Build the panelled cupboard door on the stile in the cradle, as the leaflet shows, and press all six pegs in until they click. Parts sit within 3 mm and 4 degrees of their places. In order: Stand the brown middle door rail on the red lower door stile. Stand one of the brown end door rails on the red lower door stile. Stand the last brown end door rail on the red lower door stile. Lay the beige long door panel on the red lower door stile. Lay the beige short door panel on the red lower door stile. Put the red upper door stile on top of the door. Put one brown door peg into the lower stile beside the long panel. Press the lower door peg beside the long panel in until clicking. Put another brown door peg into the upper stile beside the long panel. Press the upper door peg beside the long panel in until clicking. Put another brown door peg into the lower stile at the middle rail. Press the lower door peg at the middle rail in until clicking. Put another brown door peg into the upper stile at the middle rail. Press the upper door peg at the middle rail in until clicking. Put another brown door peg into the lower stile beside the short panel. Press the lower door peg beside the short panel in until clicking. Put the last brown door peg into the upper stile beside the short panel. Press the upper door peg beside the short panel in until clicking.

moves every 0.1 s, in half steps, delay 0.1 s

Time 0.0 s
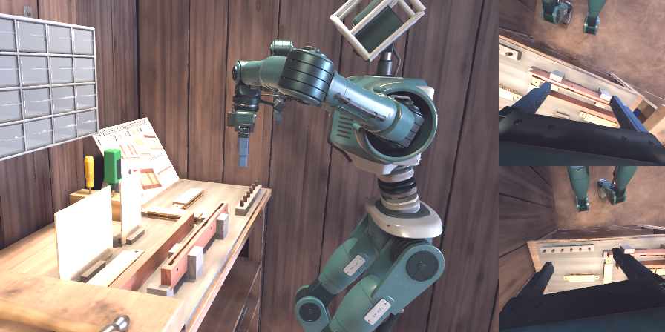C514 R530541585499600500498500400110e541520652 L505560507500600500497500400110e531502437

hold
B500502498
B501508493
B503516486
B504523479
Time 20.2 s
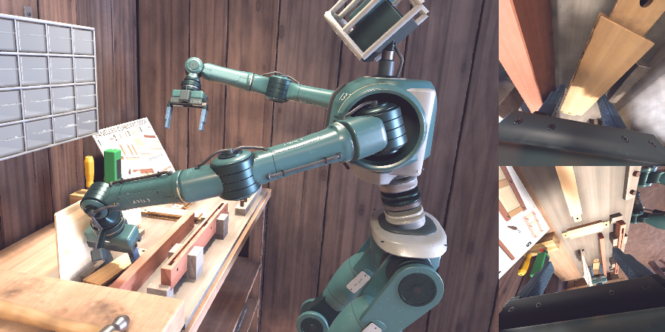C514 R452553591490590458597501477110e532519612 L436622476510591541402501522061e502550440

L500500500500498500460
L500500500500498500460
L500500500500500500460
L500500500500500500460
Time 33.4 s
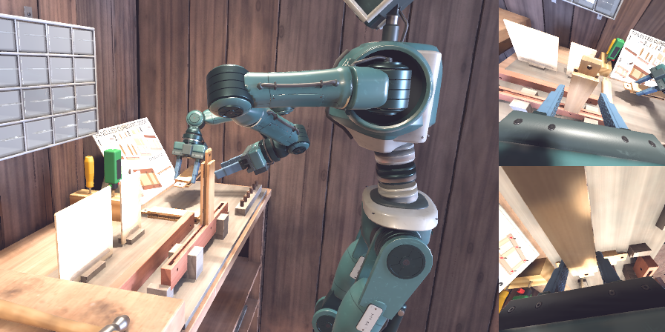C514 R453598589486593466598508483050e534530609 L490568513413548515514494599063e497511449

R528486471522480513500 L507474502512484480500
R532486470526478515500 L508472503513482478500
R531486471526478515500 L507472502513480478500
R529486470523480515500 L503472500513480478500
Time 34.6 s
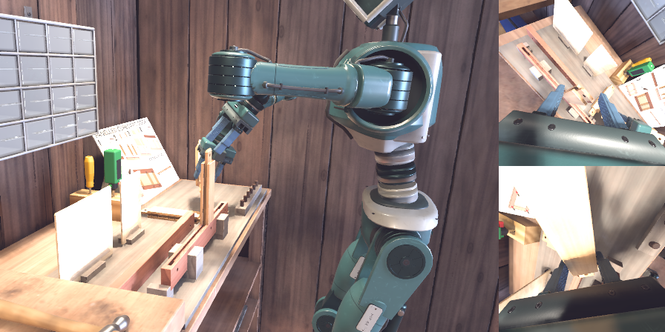C514 R472590570460592506585534539050e540517622 L483551509439579494460475588063e498504441

R527486461524478516500 L445486473507472486500
R527488461524478516500 L451494476507474486500
R526488460524478516500 L456500482508474485500
R526490460523478515500 L460504484510474484500
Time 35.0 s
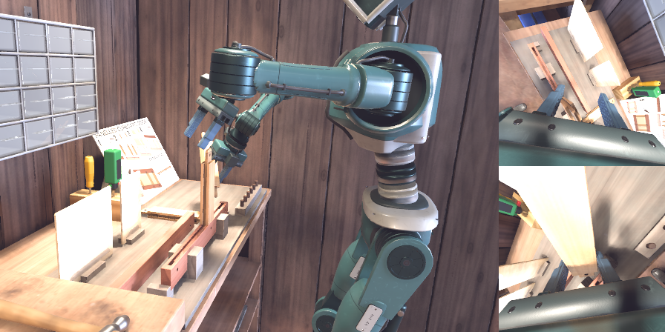C514 R478587562448584514573535559050e537516619 L472548504450585487440477577063e499502436

R527490458523478515500 L460506484510474484500
R526490457524478516500 L463508484511476482500
R526490454524478516500 L466510487511476482500
R525490450526478515500 L467512489511476482500
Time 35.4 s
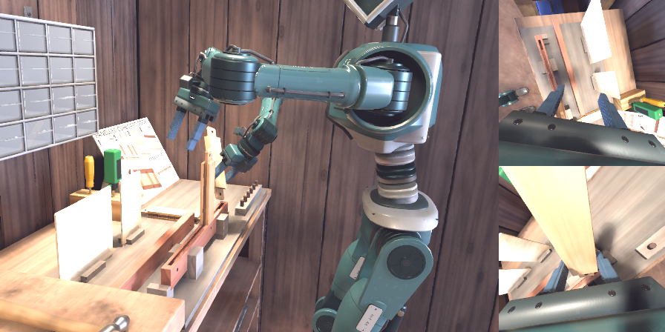C514 R484585553435574519558531575050e532516612 L464550501464592485424480562063e500504436

R524490445526480515500 L469512492511476482500
R523492441524480516500e467506428 L469512492511476482500
R524492435524480516500e469506421 L469514492513476484500
R523492428526480515500e472508411 L469512492513478484500
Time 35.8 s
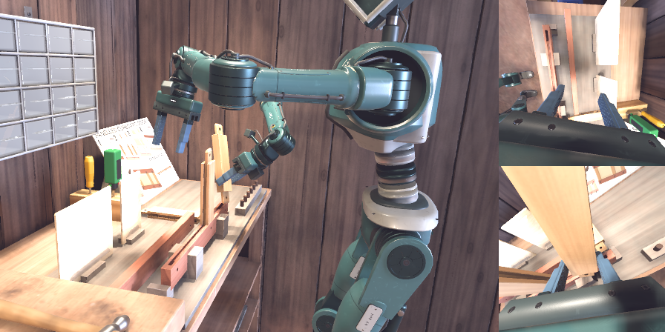C514 R489584541424562521542521588050e526518599 L457553498480597488412487545063e499506437

R521494419527480516500 L469514492513478484500
R519494411526482518500 L469514492511476482500
R517494412524484516500 L469512492511476482500
R515494425522486513500 L476508494510482487500
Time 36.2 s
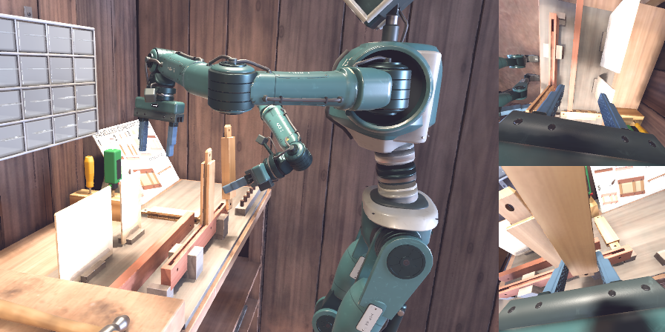C514 R494582523415548521527508596050e521521578 L450556497494600495404496528063e498509440

R509496445515488508500 L483506496508486491500
R505498472507494505500
L497502500
hold
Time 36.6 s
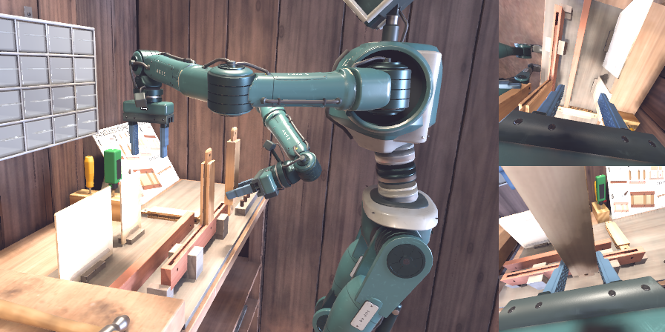C514 R496582513411541519521500598050e521523564 L447557496501600499402501520063e498510442

hold
hold
R500498500 B500503500
B500508500
B500513500
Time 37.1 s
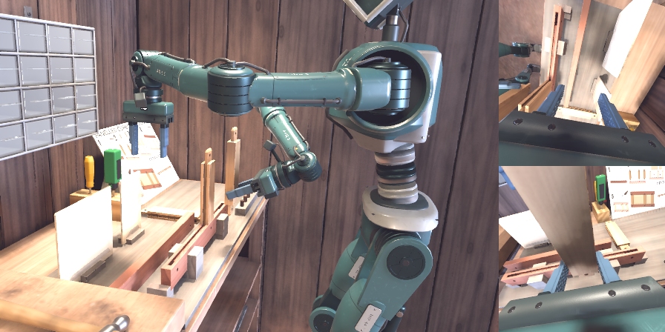C514 R496582513411541519521500598050e521523564 L447557496500600499402501520063e498510442

B500517500
B500521500
B501525500
B501528500
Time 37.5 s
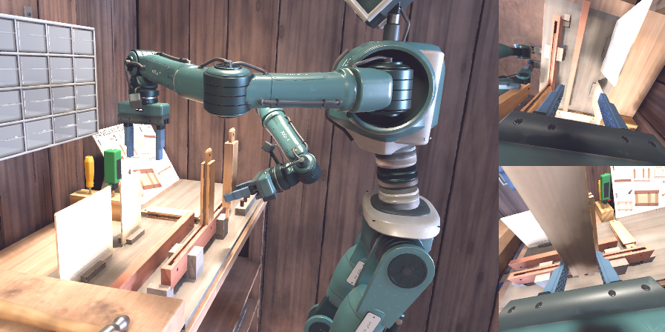C514 R494582506411541519521500598050e520523557 L446557489500600499402500520063e496510435

L499500498 B500531500
B500534500
B500536500
B501537500
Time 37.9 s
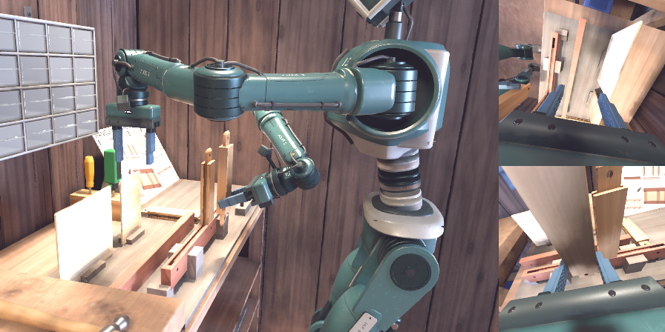C514 R491582493411541519521500598050e517523544 L443557476500600499402500520063e494510422

B501537500
B501537500
B500537500
B500536500
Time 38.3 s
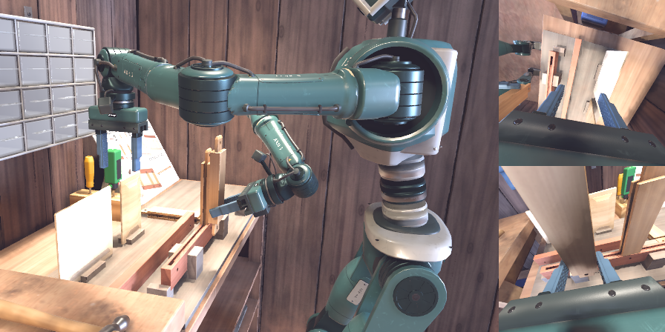C514 R488582478411541519521500598050e513523528 L439557460500600499402500520063e490510406

B500535500
B501533500
B501530500
B500526500
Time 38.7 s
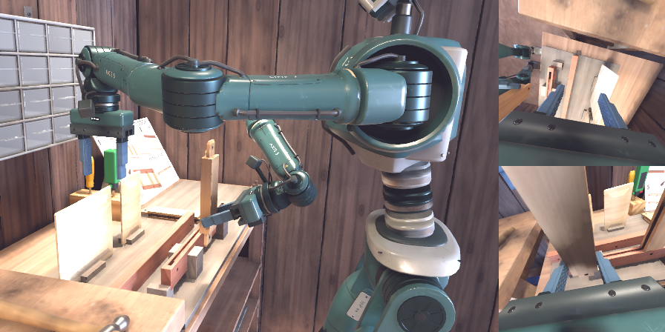C514 R485582463411541519521500598050e510523513 L436557445500600499402500520063e487510391

B500522500
B500518500
B500514500
B500510500
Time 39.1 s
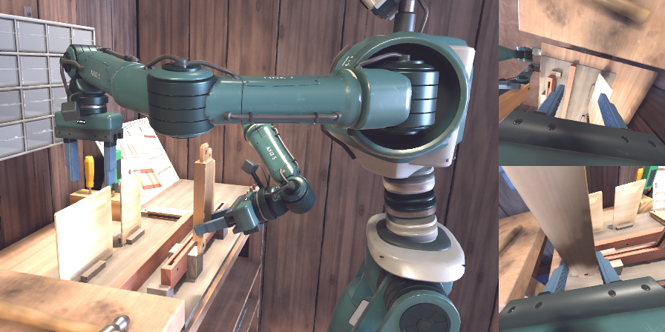C514 R483582453411541519521500598050e508523504 L434557435500600499402500520063e485510382

hold
hold
hold
hold
